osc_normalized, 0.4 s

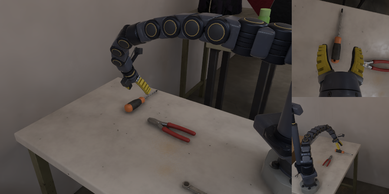R 432 353 82, 36 -35 -87, -67 -75 2, 59. Camera -398 450 526, 86 -13 -50, -16 -99 -1

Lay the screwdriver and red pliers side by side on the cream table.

[0.025, 0.021, -0.012, 0.026, 0.029, -0.065, -0.31]
